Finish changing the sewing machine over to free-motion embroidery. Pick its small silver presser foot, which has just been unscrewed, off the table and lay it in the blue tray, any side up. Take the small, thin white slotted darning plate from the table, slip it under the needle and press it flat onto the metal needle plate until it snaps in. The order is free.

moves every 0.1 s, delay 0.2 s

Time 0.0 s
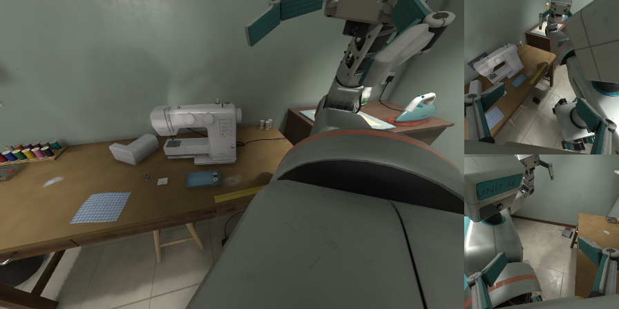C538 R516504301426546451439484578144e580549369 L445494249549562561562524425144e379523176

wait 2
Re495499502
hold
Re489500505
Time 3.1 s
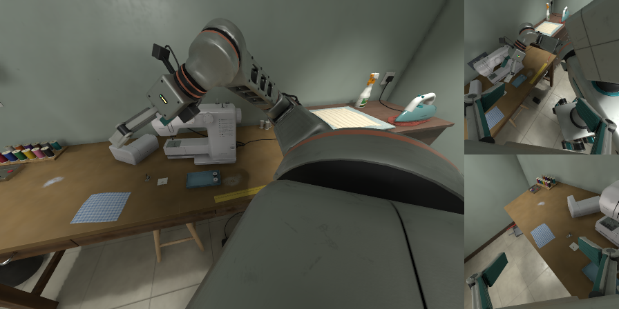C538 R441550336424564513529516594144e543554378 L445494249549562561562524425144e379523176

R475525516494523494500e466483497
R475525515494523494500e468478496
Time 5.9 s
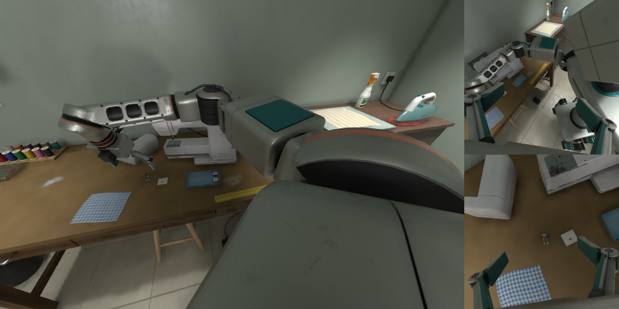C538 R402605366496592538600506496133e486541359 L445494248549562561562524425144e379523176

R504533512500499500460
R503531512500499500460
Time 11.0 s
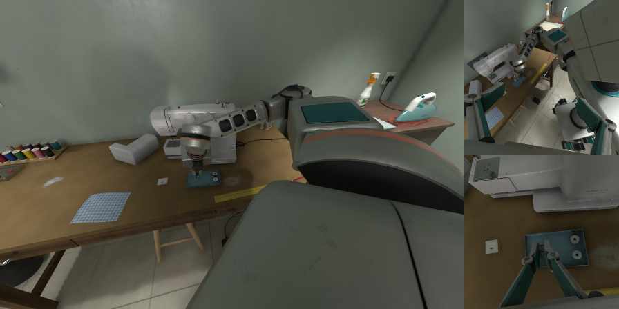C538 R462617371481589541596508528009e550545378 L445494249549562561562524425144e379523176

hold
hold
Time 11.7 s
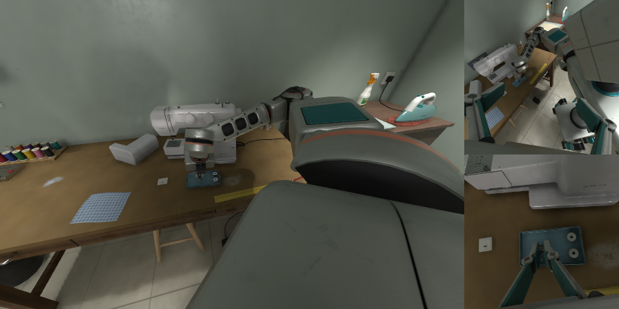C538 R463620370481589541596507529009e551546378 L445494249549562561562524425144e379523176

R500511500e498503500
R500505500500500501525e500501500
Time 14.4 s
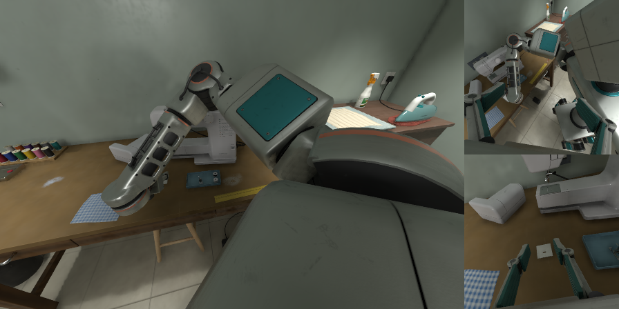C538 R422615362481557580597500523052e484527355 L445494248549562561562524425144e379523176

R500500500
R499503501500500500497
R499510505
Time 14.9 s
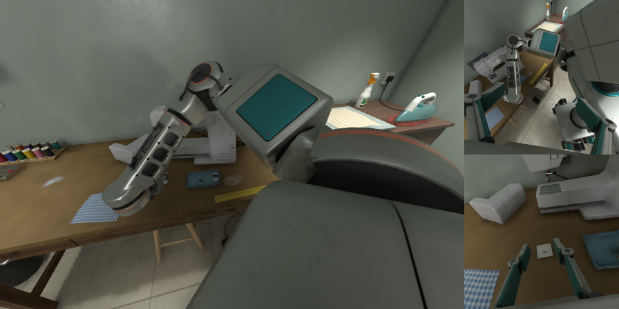C538 R422616362480557580597500524049e484527355 L445494248549562561562524425144e379523176

R498523510e495510498
R499520506e495509498
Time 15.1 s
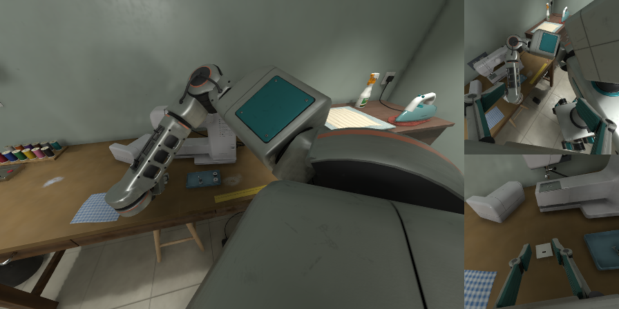C538 R422619364481557580597500523047e484529355 L445494249549562561562524425144e379523176

R500515503
hold
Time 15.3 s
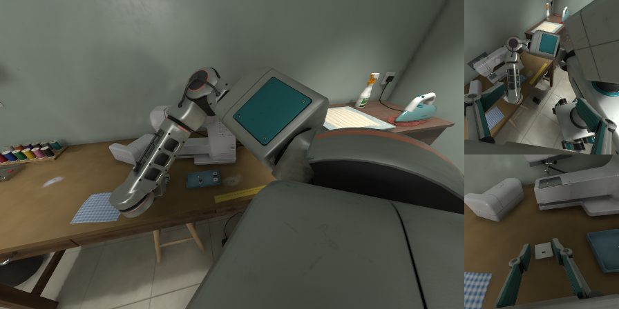C538 R422624366481557580597500523047e483532355 L445494249549562561562524425144e379523176

R500503501
R500501500
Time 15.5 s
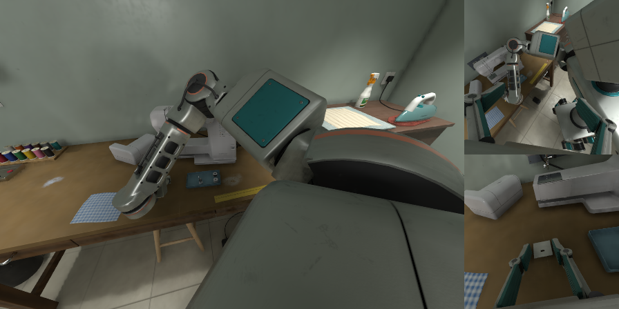C538 R422625366481557580597500523047e482532355 L445494249549562561562524425144e379523176

hold
hold
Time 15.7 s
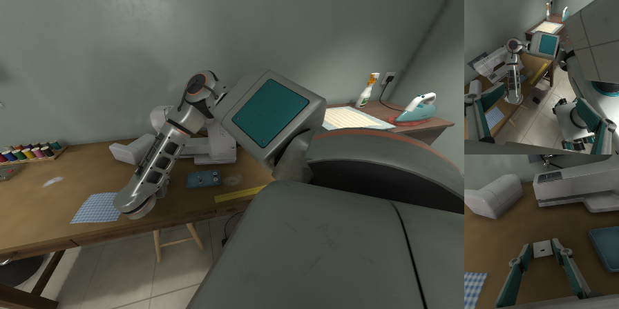C538 R422626366480557580597500524047e482532355 L445494249549562561562524425144e379523176

R500500500500500500489
hold
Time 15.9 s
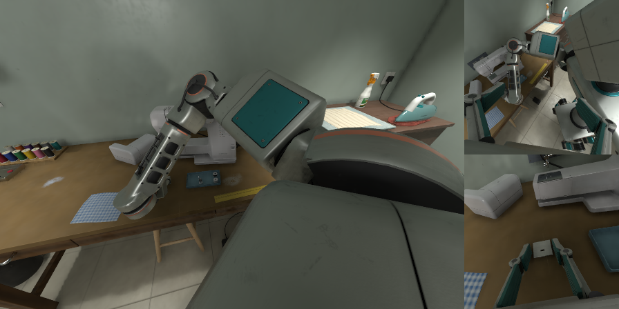C538 R422626366480557580597500524047e482532355 L445494249549562561562524425144e379523176

hold
hold
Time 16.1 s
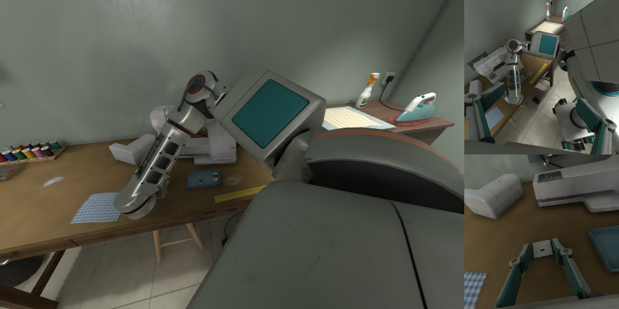C538 R422626366480557580597500524040e482533355 L445494249549562561562524425144e379523176

hold
R500500500500500500496
hold
R500494500
R500487501
R500479503
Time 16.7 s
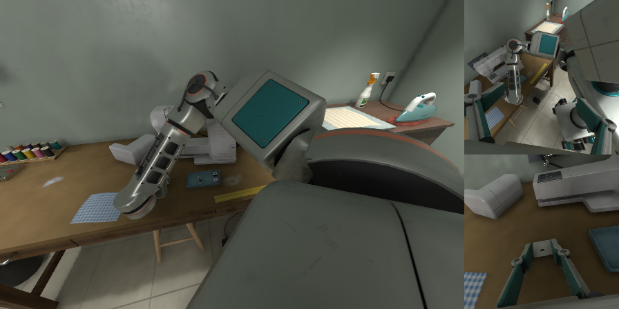C538 R422626366480557580597500524040e482533355 L445494249549562561562524425144e379523176

R501474506
R502476507
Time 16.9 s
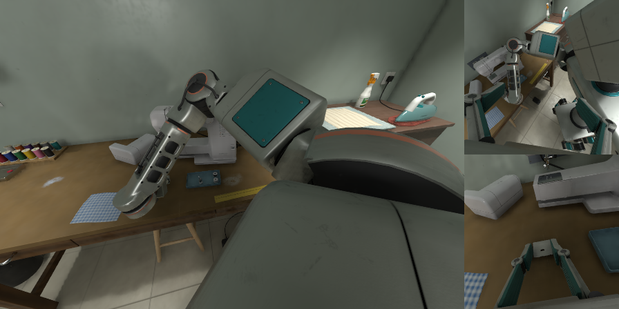C538 R422624366480557580597500524040e483531355 L445494249549562561562524425144e379523176

R502479508
R501487506
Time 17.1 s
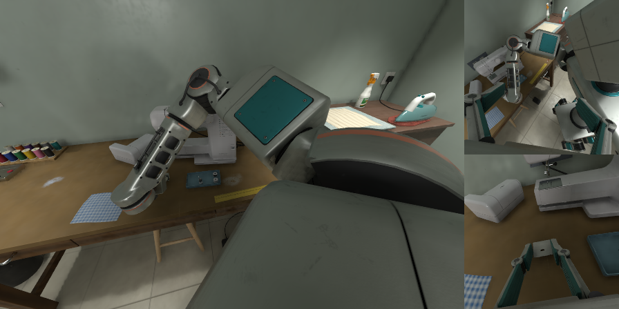C538 R422619367480557580597500524040e485527356 L445494249549562561562524425144e379523176

R500493503
hold
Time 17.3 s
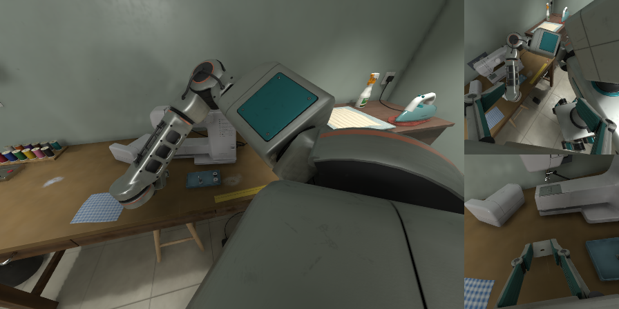C538 R422616368480557580597500524040e486526357 L445494249549562561562524425144e379523176

hold
hold
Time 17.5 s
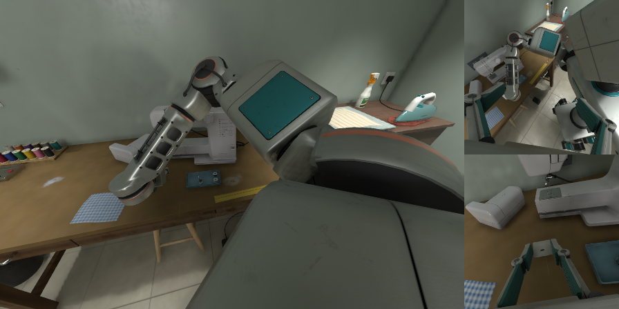C538 R422615369480557580597500524040e487525357 L445494249549562561562524425144e379523176

R502494507500502500500
R503489516500504500500
R505481527500506500500
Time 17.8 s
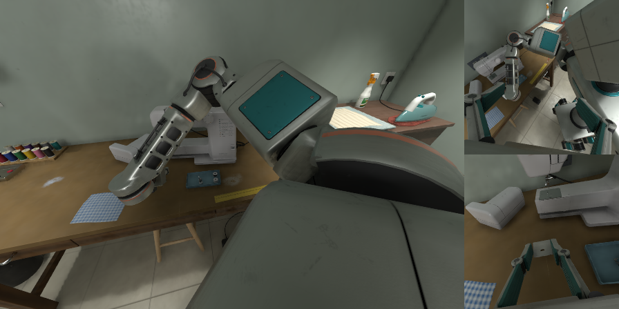C538 R422615369480557580597500524040e487525357 L445494249549562561562524425144e379523176

R506476535500507500500
R507473542500508500500
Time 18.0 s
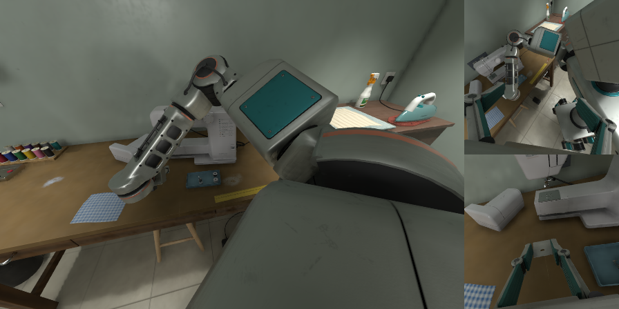C538 R423613371482557580598500522040e488524357 L445494249549562561562524425144e379523176

R507473546500509500500
R505478546500507500500
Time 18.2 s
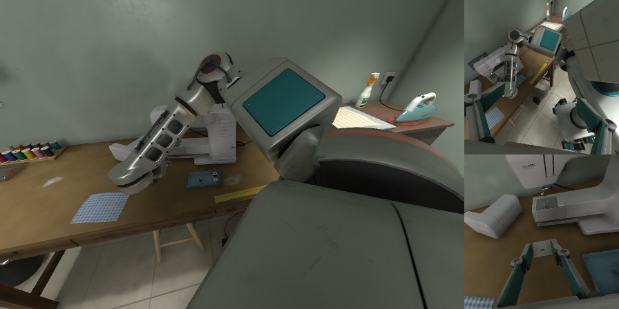C538 R423610376485557581598500518040e491522359 L445494248549562561562524425144e379523176

R503486544500505500500
R501493536
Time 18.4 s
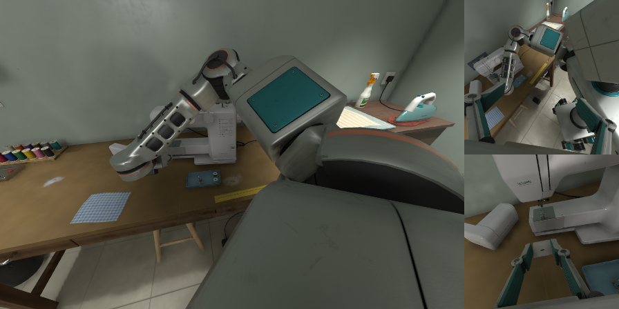C538 R424605383489557581599500513040e495521361 L445494249549562561562524425144e379523176

R500498527
R500500516
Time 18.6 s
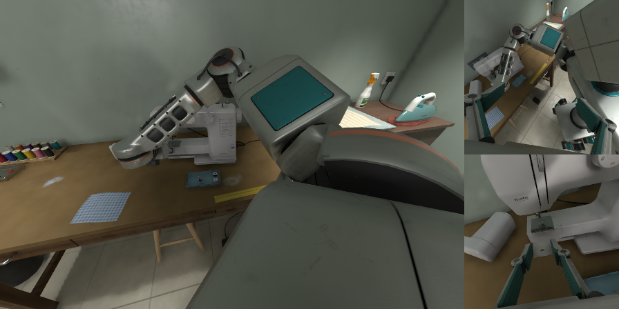C538 R425602393492558581600500509040e499521363 L445494249549562561562524425144e379523176

hold
R500500503
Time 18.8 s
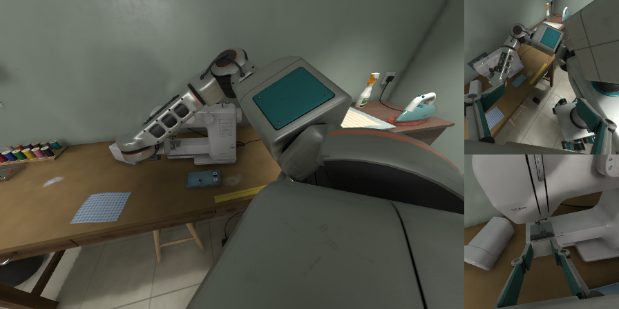C538 R425602396493558581600500509040e499521364 L445494249549562561562524425144e379523176

hold
hold
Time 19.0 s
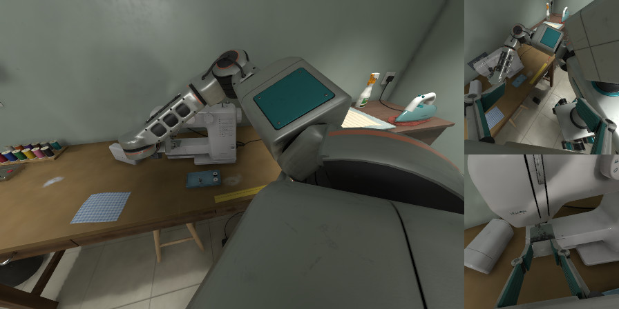C538 R425602398493557581600500509040e500522364 L445494249549562561562524425144e379523176

hold
R499502508
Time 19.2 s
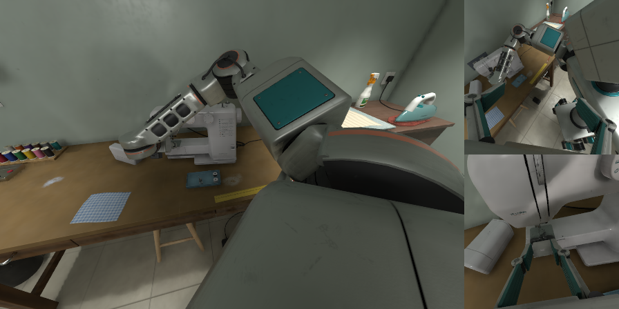C538 R425602398493557582600500509040e500522364 L445494249549562561562524425144e379523176

R499504517
R499506523e502506503
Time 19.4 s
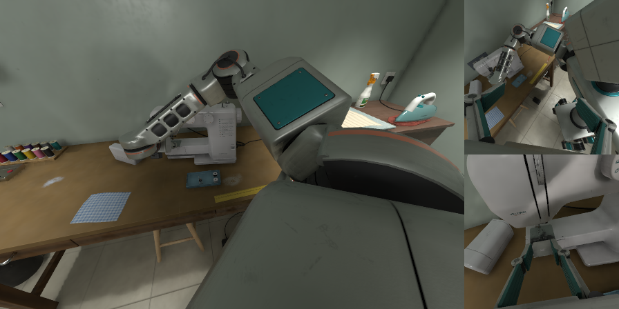C538 R425602398493557582600500509040e500522364 L445494249549562561562524425144e379523176

R499506524
R499505522
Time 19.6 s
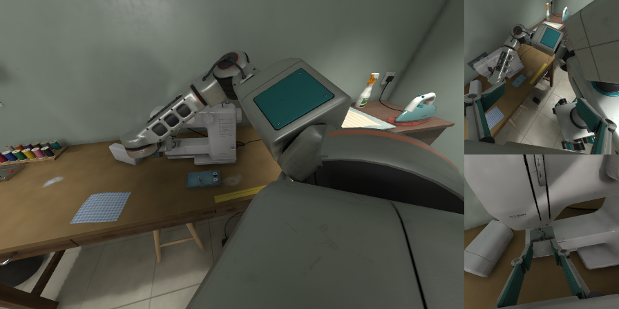C538 R425602401493557582600500509040e500522365 L445494249549562561562524425144e379523176

R498503520
R498503517500500500500
